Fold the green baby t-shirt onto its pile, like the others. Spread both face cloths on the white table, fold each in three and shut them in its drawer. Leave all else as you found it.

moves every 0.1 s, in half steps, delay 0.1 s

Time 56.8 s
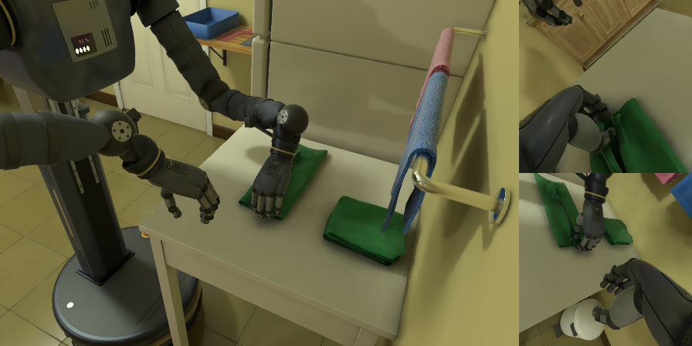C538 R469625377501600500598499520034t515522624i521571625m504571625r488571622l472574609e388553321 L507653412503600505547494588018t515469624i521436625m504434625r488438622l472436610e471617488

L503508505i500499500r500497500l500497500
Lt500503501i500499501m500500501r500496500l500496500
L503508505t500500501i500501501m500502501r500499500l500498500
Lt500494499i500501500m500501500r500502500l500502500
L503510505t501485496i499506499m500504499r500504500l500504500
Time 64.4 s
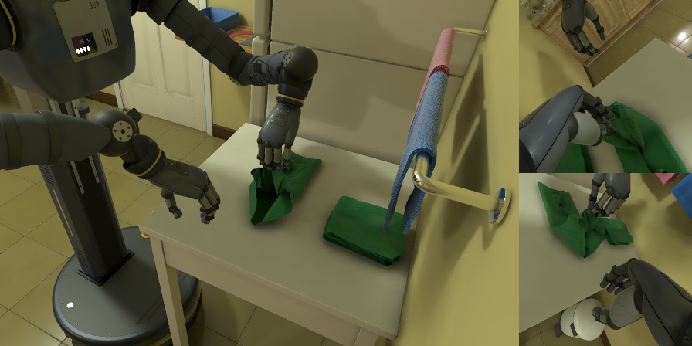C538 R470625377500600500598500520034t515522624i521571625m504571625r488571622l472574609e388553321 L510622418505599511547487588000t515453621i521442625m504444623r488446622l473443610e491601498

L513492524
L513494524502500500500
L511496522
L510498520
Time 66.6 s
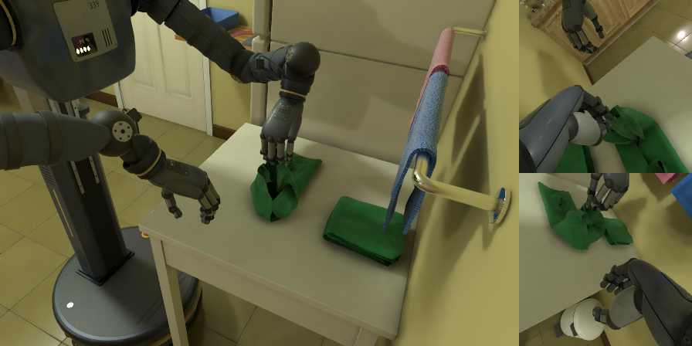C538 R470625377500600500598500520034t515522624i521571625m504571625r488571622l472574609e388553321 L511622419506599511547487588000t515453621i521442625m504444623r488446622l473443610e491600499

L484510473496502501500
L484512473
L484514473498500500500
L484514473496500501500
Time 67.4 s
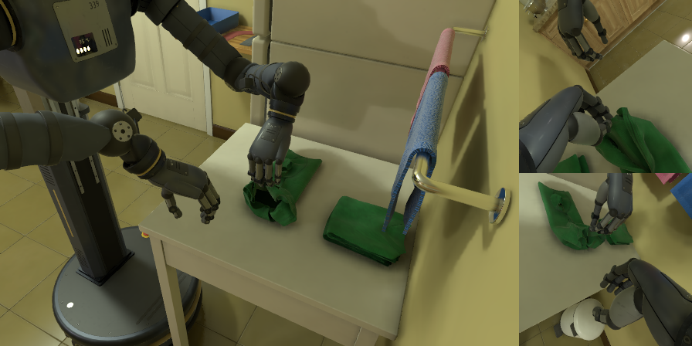C538 R470625377500600500598500520034t515522624i521571625m504571625r488571622l472574609e388553321 L504628406505600508548491587000t515453621i521442625m504444623r488446622l473443610e488604491

L487528476496500501500
L490528480
L491528484
L493530487
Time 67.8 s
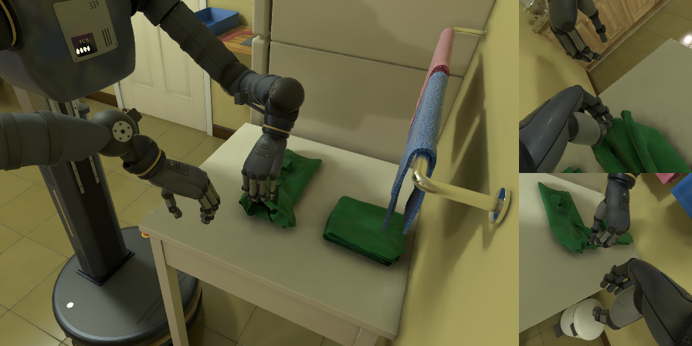C538 R470625377500600500598500520034t515522624i521571625m504571625r488571622l472574609e388553321 L501635401504600506548493588000t515453621i521442625m504444623r488446622l473443610e485606488

L494530489
L494528489
L496528491
L496528493
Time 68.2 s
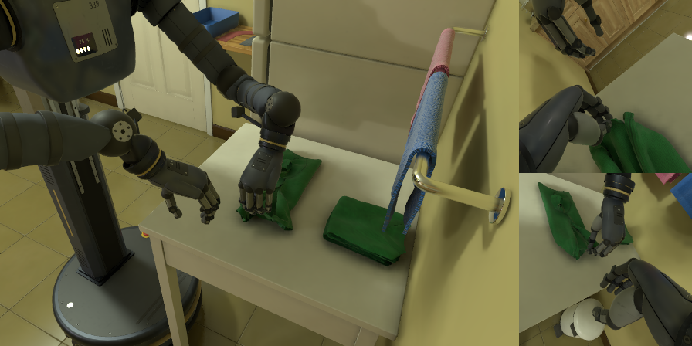C538 R470625377500600500598500520034t515522624i521571625m504571625r488571622l472574609e388553321 L500641399504600506548493588000t515453621i521442625m504444623r488446622l473443610e483607487

L497526495
L497524496
L499522496
L499518496
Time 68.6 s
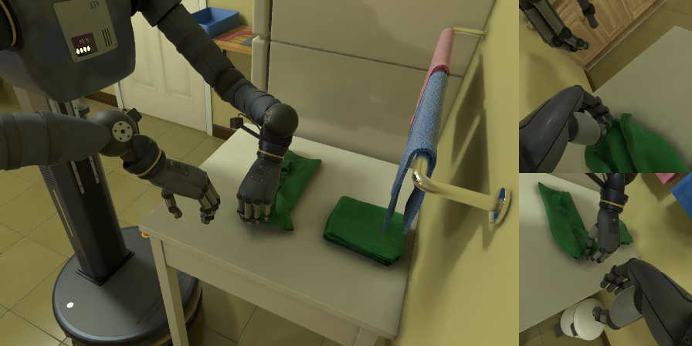C538 R470625377500600500598500520034t515522624i521571625m504571625r488571622l472574609e388553321 L500646398504600506548493588000t515453621i521442625m504444623r488446622l473443610e482608486

hold
L498502500
hold
hold
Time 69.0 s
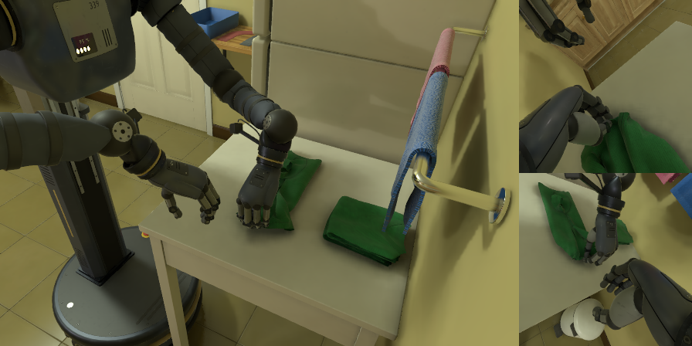C538 R470625377500600500598500520034t515522624i521571625m504571625r488571622l472574609e388553321 L499649397504600506548493588000t515453621i521442625m504444623r488446622l473443610e481609486

hold
L500502500
L500504500
L500506500500500502500t502496499i500507498m501501501r500499500
L500504498t501506502i500501500m500498502r500495500l500496500
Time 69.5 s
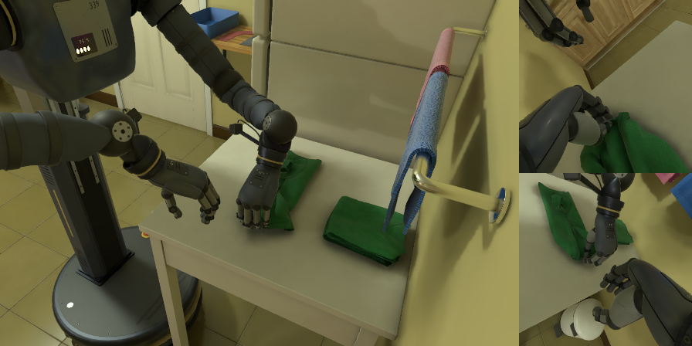C538 R470625377500600500598500520034t515522624i521571625m504571625r488571622l472574609e388553321 L499649397504600506548493588000t515453621i521442625m504444623r488446622l473443610e481609486

L500502498t500513504i500498501m500496502r500493500l500494500
Lt500516503i500496500m500494501r500493500l500494500
L500502500500498500500t500514502i500494500m500494500r500494500l500494500
Lt500506500i500497500m500497500r500497500l500497500
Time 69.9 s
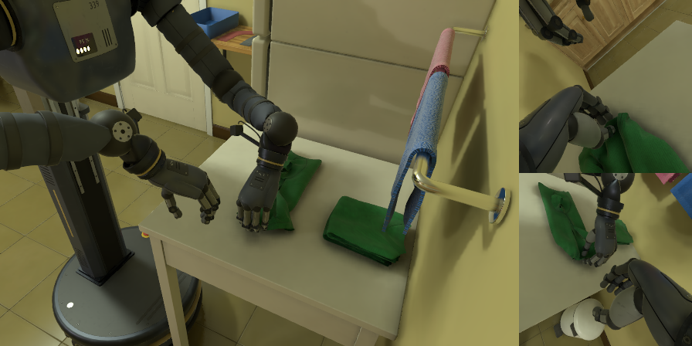C538 R470625377500600500598500520034t515522624i521571625m504571625r488571622l472574609e388553321 L499650397503600506547493588014t515468624i521439625m504438625r488438622l473437610e481609485

L500498500t500505500i500495500m500495500r500495500l500494500
L500494500
L502484502t500506500i500494500m500494500r500494500l500494500
L504476501t500504500i500497500m500497500
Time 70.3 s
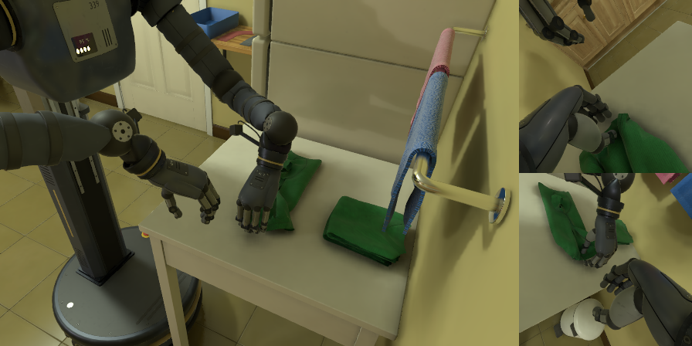C538 R470625377500600500598500520034t515522624i521571625m504571625r488571622l472574609e388553321 L499649397503600506547493588023t515472624i521434625m504434625r488434622l473431610e481609485

L506472501t500505500i500495500m500495500r500495500l500495500
L507470503498500500500
L511472506t500503500
L516476511498500502500i500498500r500498500
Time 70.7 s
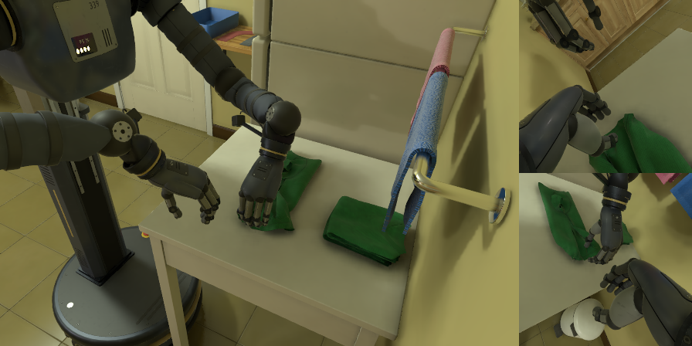C538 R470625377500600500598500520034t515522624i521571625m504571625r488571622l472574609e388553321 L501643397503600505547494588033t515477624i521429625m504429625r488428622l473426610e483608486

L522476516i500499500m500499500r500499500
L526476519t500501500l500499500
L531476522498500500500
L532478526
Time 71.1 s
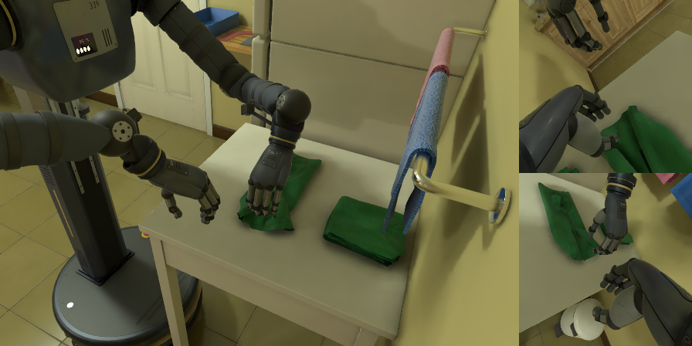C538 R470625377500600500598500520034t515522624i521571625m504571625r488571622l472574609e388553321 L507637401502600504547495588035t515478624i521428625m504428625r488427622l473425610e486605488

L534480528
L534482528i500499500r500499500
L534482528498500500500
L531484524
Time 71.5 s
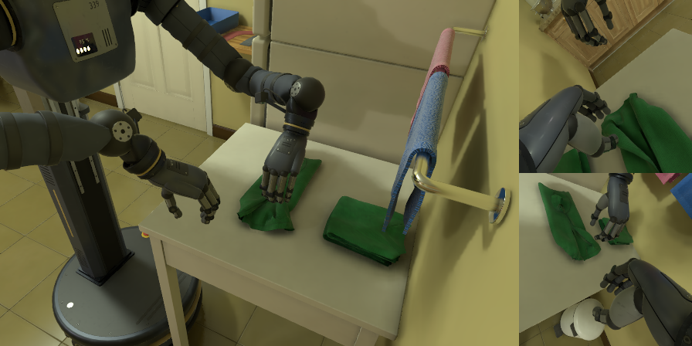C538 R470625377500600500598500520034t515522624i521571625m504571625r488571622l472574609e388553321 L514633408502600503547496588036t515479624i521427625m504428625r487427622l473425610e489602492

L529486523
L525488522
L515492511
L505498503
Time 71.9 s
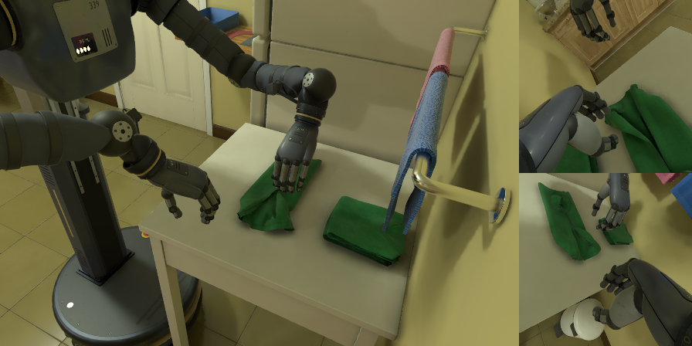C538 R470625377500600500598500520034t515522624i521571625m504571625r488571622l472574609e388553321 L519631412502600503547497588036t515479624i521427625m504428625r487426622l473425610e491600494

hold
hold
B500500505
B500500519
R500500502 L500500502 B500500538
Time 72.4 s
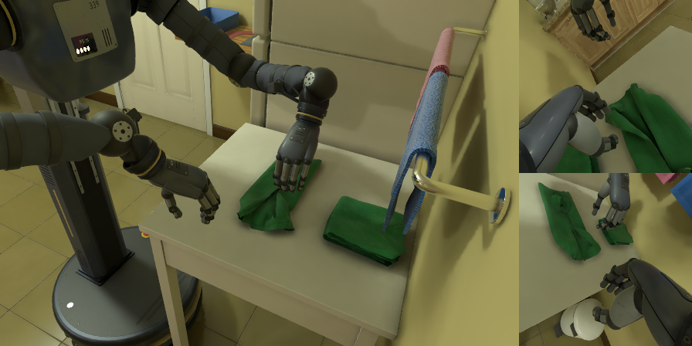C538 R470625378501600500598500521034t515522624i521571625m504571625r488571622l472574609e391553321 L520631413502600503546497589036t515479624i521427625m504428625r487426622l473425610e490600496

R503500504 B500500550
L503500506 B500500551
B500500541
B500500523
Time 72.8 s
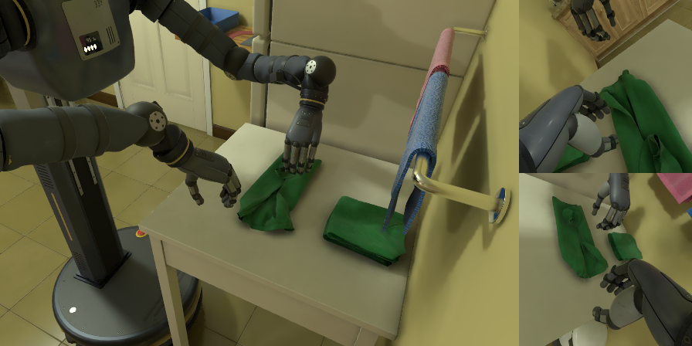C538 R480625390500600500594500533034t515522624i521571625m504571625r488571622l472574609e407553323 L525631431501600503535497594036t515479624i521427625m504428625r487426622l473425610e485600508

R496500496502500500500 L498498494500500500500
hold
hold
hold
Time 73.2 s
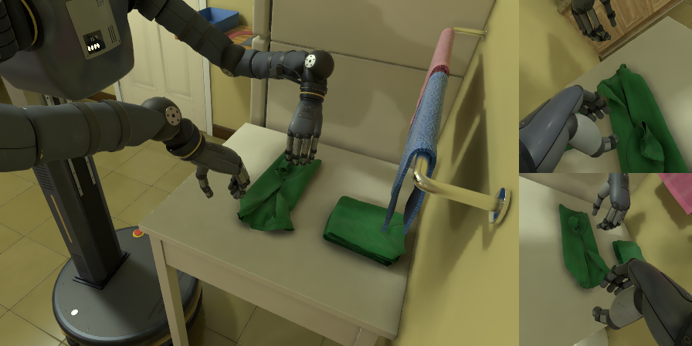C538 R483625393500600500593499537034t515522624i521571625m504571625r488572622l472574609e412553324 L526630436501600503531497595036t515479624i521427625m504428625r487426622l473425610e483600512

L500500502
hold
hold
hold
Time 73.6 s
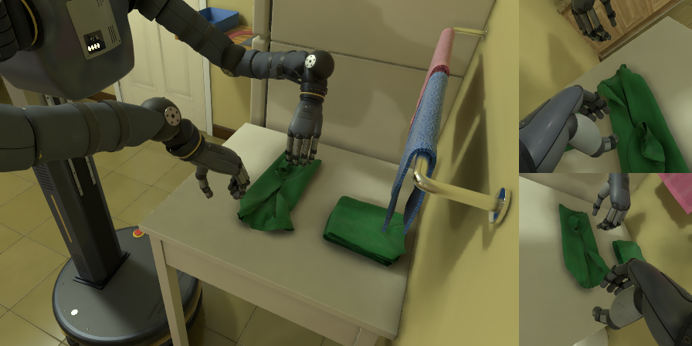C538 R483625394500600500593500537034t515522624i521571625m504571625r488572622l472574609e412553324 L526631436501600503531497595036t515479624i521427625m504428625r487426622l473425610e483600512

R498500504502500500500
R496500510506502504500
R492500518512504508500
R489502526518506510500
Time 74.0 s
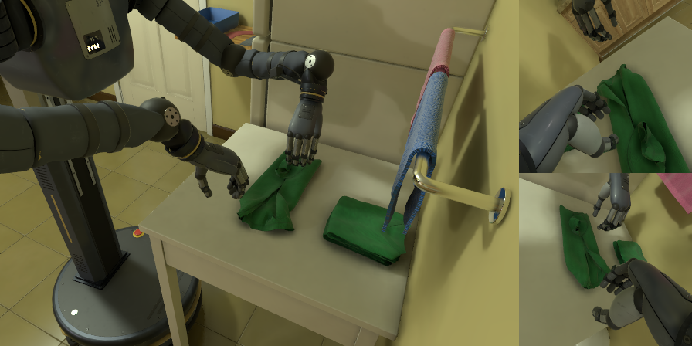C538 R482625395498600504593500536034t515522624i521571625m504571625r488572622l472574609e413553324 L526630436501600503531497595036t515479624i521427625m504428625r487426622l473425610e483600512

R485502534524508511500
R483498542528512515500
R481494550535514521500
R479490558541516525500
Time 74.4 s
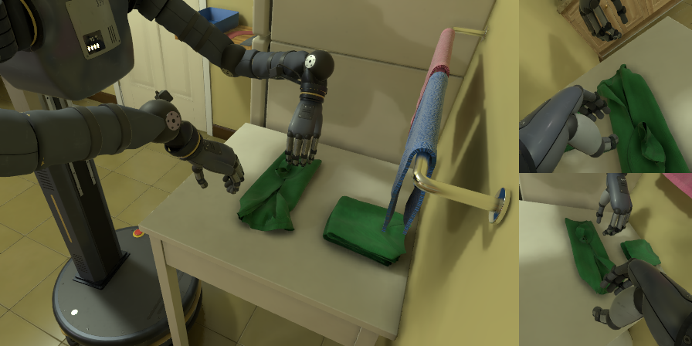C538 R478625404489597523596504529034t515522624i521571625m504571625r488572622l472574609e413555324 L526630436501600503531497595036t515479624i521427625m504428625r487426622l473425610e483600512

R479484562545520527500
R481476564549522531500
R484470566555524535500
R488462566557528539500
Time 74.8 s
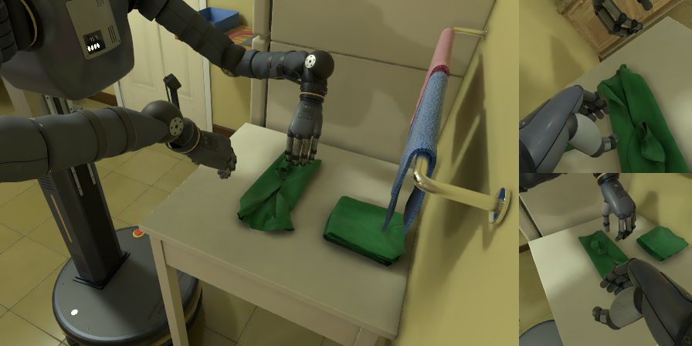C538 R474620419476578558597517518034t515522624i521571625m504571625r488572622l472574609e414560325 L526630436501600503531497595036t515479624i521427625m504428625r487426622l473425610e483600512

R493452564559532543500
R501446560563534547500e506520506
R511442552565536553500e506520506
R521440540567540556500e502528508
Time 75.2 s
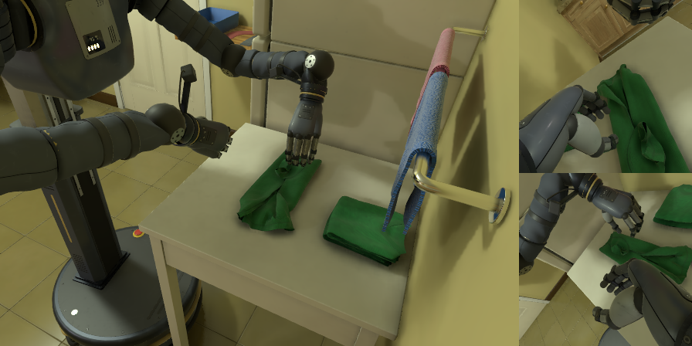C538 R472610433474541588592539509034t515522624i521571625m504571625r488572622l472574609e415563326 L526631436501600503531497595036t515479624i521427625m504428625r487426622l473425610e483600512

R531440529567542560500e498532506
R540444517569542562500e500532508
R550450503570544566500
R560458489570546568500
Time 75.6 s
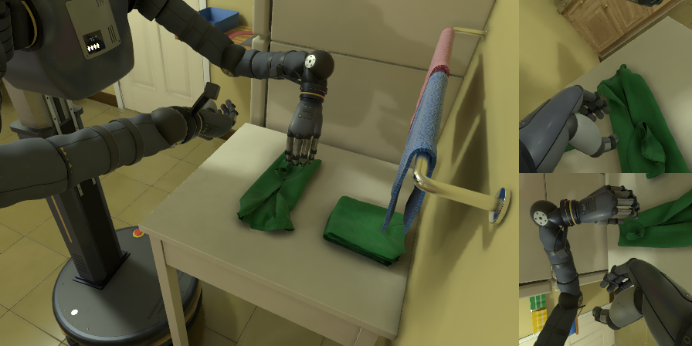C538 R482593440504477597565575515034t515522624i521571625m504571625r488572622l472574609e416571328 L526630436501600503531497595036t515479624i521427625m504428625r487426622l473425610e483600512

R569466476572548568500
R579470464576550568500
R585472450578554568500e502540518
R587480436578556566500
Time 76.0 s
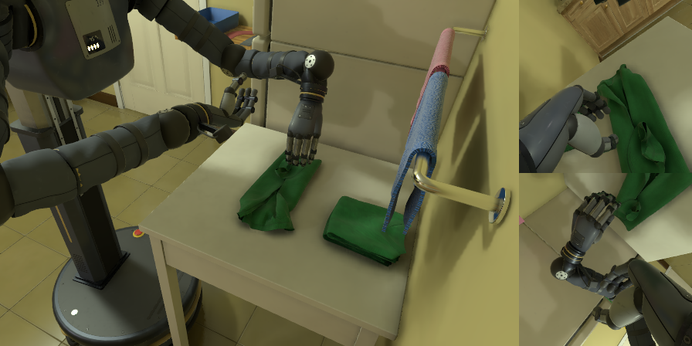C538 R500584432557446562532584544034t515522624i521571625m504571625r488572622l472574609e416579331 L526630436501600503531497595036t515479624i521427625m504428625r487426622l473425610e483600512

R582492426580558564500
R570508422580558564500e507542524
R550528425578556566500e505544526
R530546433576552568500e503542526
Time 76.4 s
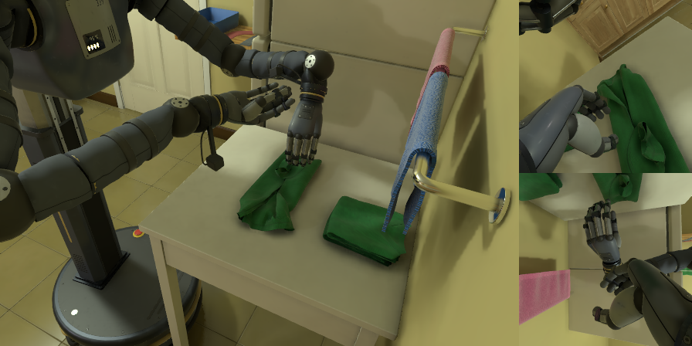C538 R519585413594467499521560577034t515522624i521571625m504571625r488572622l472574609e417587336 L526631436501600503531497595036t515479624i521427625m504428625r487426622l473425610e483600512

R511556446574548568500e501538524
R491564460570544566500e501536526
R475566475564540565500e499536526
R464564487560536565500e499534526
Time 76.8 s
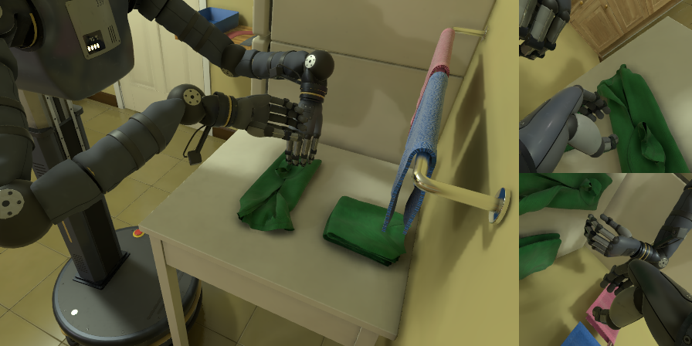C538 R519600401589528463530525592034t515522624i521571625m504571625r488572622l472574609e417595342 L526631436501600503531497595036t515479624i521427625m504428625r487426622l473425610e483600512

R454558499553530563500e497532524
R446550509549526559500e497528524
R442540513543522557500e495526522
R442530517539518553500e497524522
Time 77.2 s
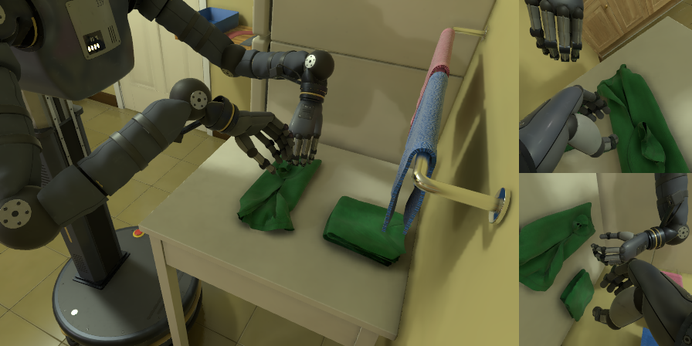C538 R509613401560573467542507590034t515522624i521571625m504571625r488572622l472574609e416601345 L526630436501600503531497595036t515479624i521427625m504428625r487426622l473425610e483600512

R442520517535516547500e494522518
R446512517529512543500e496518516
R450508515525508537500e496516516
R456504515521506532500e494514514
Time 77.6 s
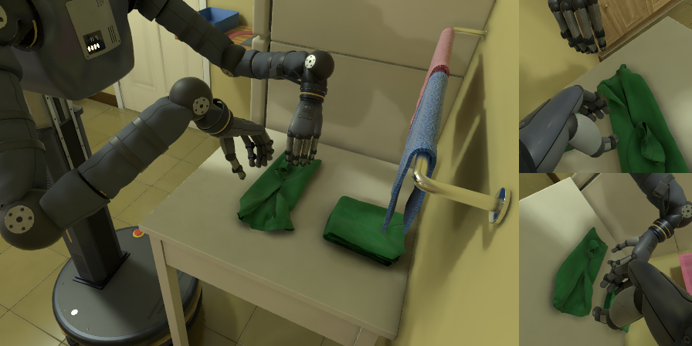C538 R494619406522597487552500585034t515522624i521571625m504571625r488572622l472574609e414606350 L526630436501600503531497595036t515479624i521427625m504428625r487426622l473425610e483600512

R462500513517504528500e496512510
R470498509513502522500e498508508
R480500504510502516500e498506506
R488500502506502510500e498504504
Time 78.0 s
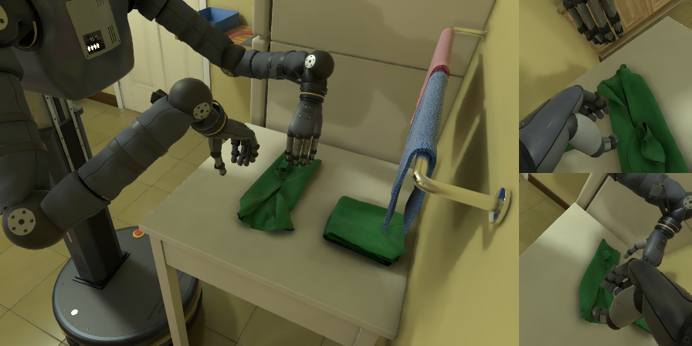C538 R485619409503600498555500584034t515522624i521571625m504571625r488572622l472574609e414608352 L526631436501600503531497595036t515479624i521427625m504428625r487426622l473425610e483600512

R494500502
hold
hold
R502500500
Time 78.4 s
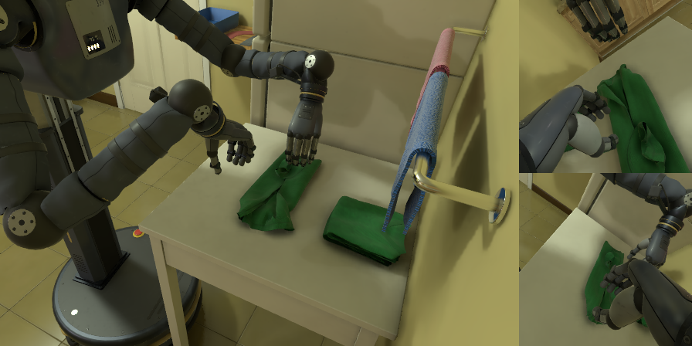C538 R484619409500600500555500583034t515522624i521571625m504571625r488572622l472574609e413609352 L526630436501600503531497595036t515479624i521427625m504428625r487426622l473425610e483600512

R514500494500498500500
R526502489m500501500r500501500
R534506485500498500500
R536508483500498500500
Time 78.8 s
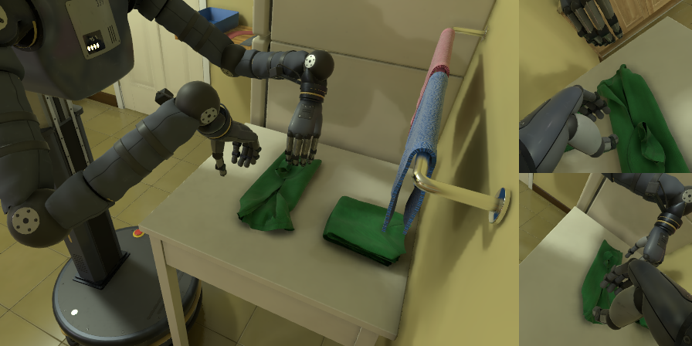C538 R489620407500600500554500584034t515522624i521571625m504572625r488572622l472574609e416608353 L526630436501600503531497595036t515479624i521427625m504428625r487426622l473425610e483600512

R540510483500496500500
R542514483t500499500i500501500l500501500
R544518481500498500500
R544520479500496500500r500501500
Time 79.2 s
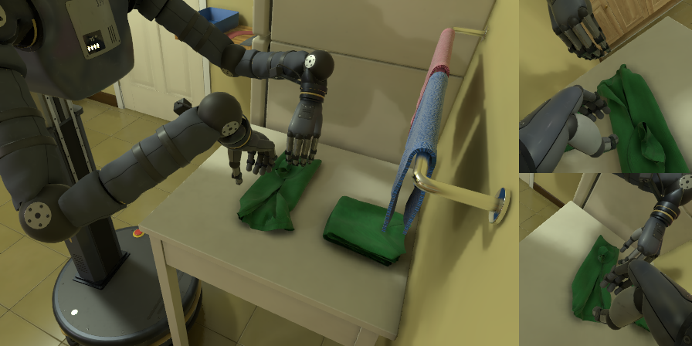C538 R498623403499600500552500585035t515522624i521572625m504572625r488572622l472574609e421606354 L526630436501600503531497595036t515479624i521427625m504428625r487426622l473425610e483600512

R544524481500496498500t500499500
R544528481500496498500m500501500l500501500
R540530481
R538530483500496500500t500499500i500501500
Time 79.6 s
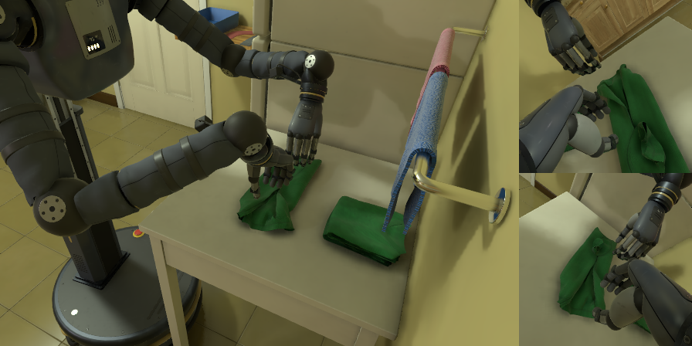C538 R507629399500600500550500587036t515521624i521572625m504573625r488573622l472575609e426604356 L526631436501600503531497595036t515479624i521427625m504428625r487426622l473425610e483600512

R536534485498496500500
R534534485498496498500
R530536485
R526540485
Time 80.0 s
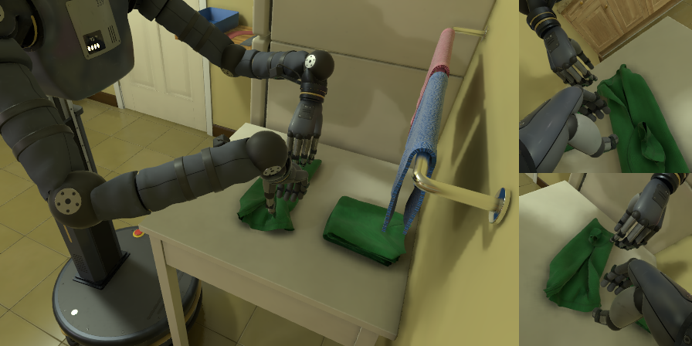C538 R514636396500600500547500588037t515521624i521573625m504573625r488573622l472575609e430603359 L526631436501600503531497595036t515479624i521427625m504428625r487426622l473425610e483600512

R522542489500500500500
R514542494
R506538498
R500536500
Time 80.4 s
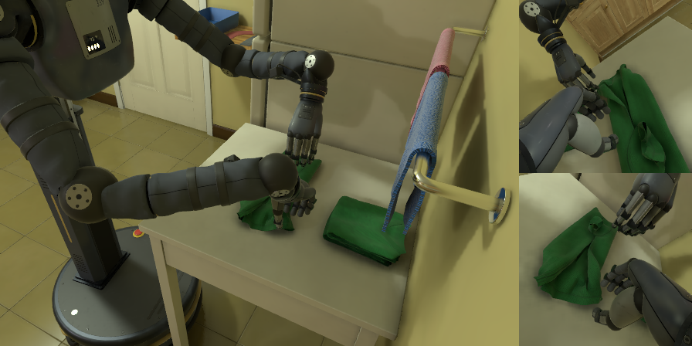C538 R518646394499600500547500588037t515521624i521573625m504573625r488573622l472575609e432603362 L526631436501600503531497595036t515479624i521427625m504428625r487426622l473425610e483600512

R500532500
R500528500
R498516500
hold
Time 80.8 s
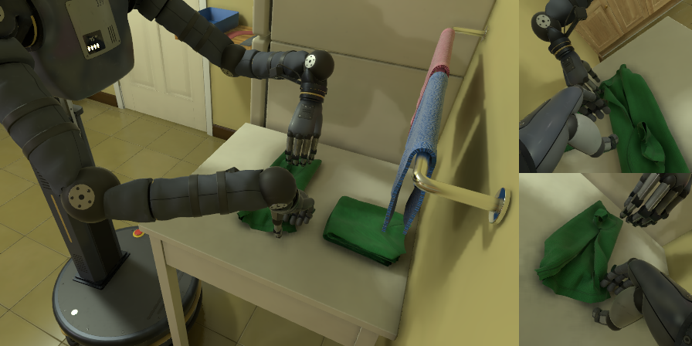C538 R518652394499600500547500588037t515521624i521573625m504573625r488573622l472575609e432605364 L526631436501600503531497595036t515479624i521427625m504428625r487426622l473425610e483600512

hold
R500500500
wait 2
R500502500
hold
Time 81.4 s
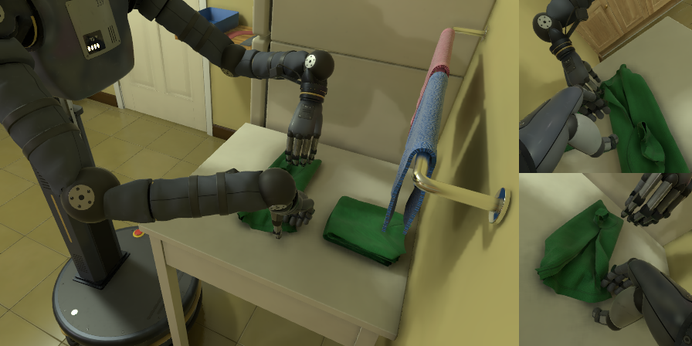C538 R518652394500600500547500588037t515521624i521573625m504573625r488573622l472575609e432605364 L526631436501600503531497595036t515479624i521427625m504428625r487426622l473425610e483600512

R500504500
hold
hold
R498502500
Rt500501500r500498500l500498500
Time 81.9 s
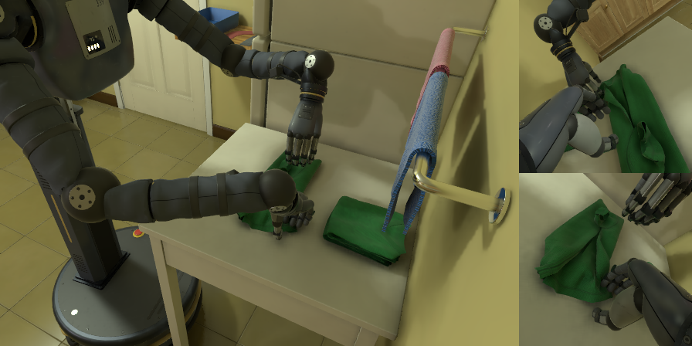C538 R518653394500600500547500588037t515521624i521573625m504573625r488573622l472575609e432605364 L526631436501600503531497595036t515479624i521427625m504428625r487426622l473425610e483600512

R500502500t500505500i499498500m500499500r500495500l500495500
R500502502t500503500i500497500m500497500r500497500l500497500
R500502502t500503500i500498500m500499500r500496500l500496500
Rt501509498i500495499m500497499r500497500l500497500
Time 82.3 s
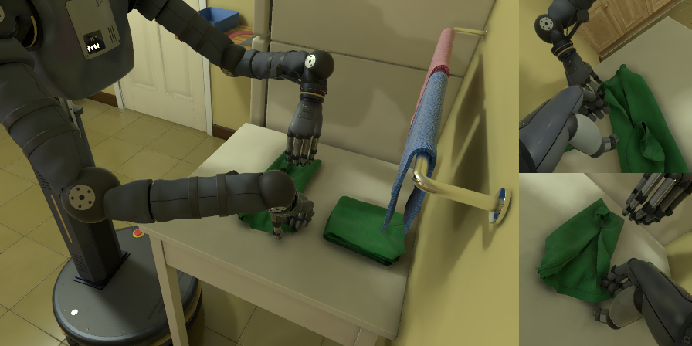C538 R518653394500600500547500588032t515524624i521571625m504571625r488570622l472572609e432605364 L526631436501600503531497595036t515479624i521427625m504428625r487426622l473425610e483600512

Rt500502500i500499500m500499500
R500502500t500506499i500497500m500498500r500498500l500498500
Rt499498501i500501501m500501501
Rt500506499i500497500m500499500r500498500l501498500
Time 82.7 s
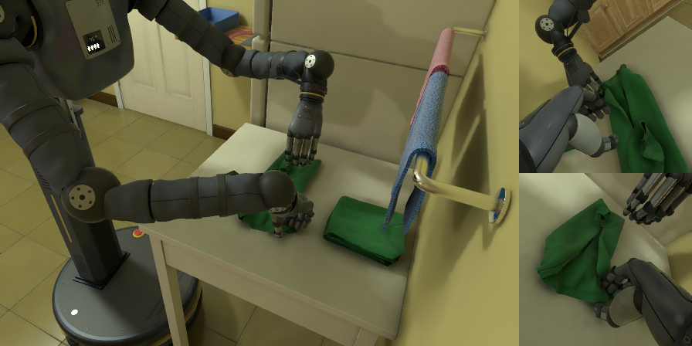C538 R518653394500600500547500588025t515529624i521569625m504569625r488566622l472568609e432605364 L526630436501600503531497595036t515479624i521427625m504428625r487426622l473425610e483600512

R500502500t501511497i500493498m500496499r500498500
R500504500t501513497r500498500l500498500
Rt500506499i500496499r500498500l500498500
Rt500498501i500500501r500498500l500498500
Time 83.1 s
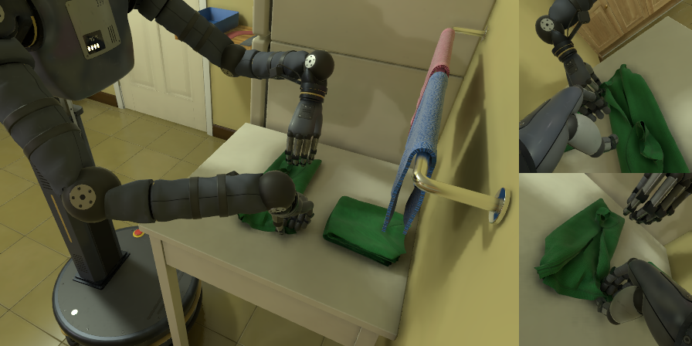C538 R518654394500600500547500588010t516539621i521563624m504566624r488564622l472567609e432605364 L526631436501600503531497595036t515479624i521427625m504428625r487426622l473425610e483600512

Rt499495502m500500501r500498500l500498500
R500504500t500495502r500498500l500498500
Rt500496501r500498500l500498500
hold
Rt500497501i500502501r500500499l500500499
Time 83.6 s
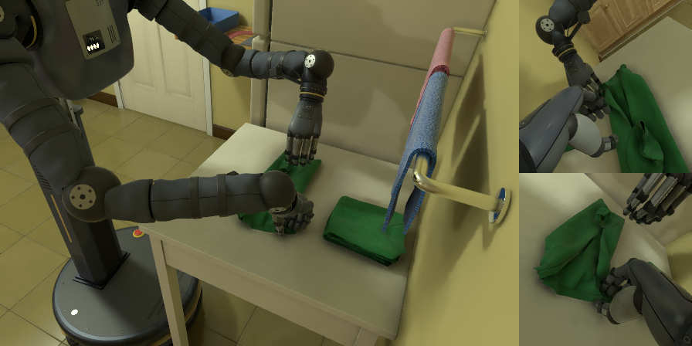C538 R518654394500600500547500588015t516533623i521562624m504565624r488561622l472563609e432605365 L526630436501600503531497595036t515479624i521427625m504428625r487426622l473425610e483600512

Rt499496501i500501501m500499501r500503500l500503500
Rt500502500m500500501r500499500l500499500
Rt500508498i500498500m500499500
Rt501515496i500495499m500497499l500497500
Rt501515495i499494498m500496499r500498500l500498500
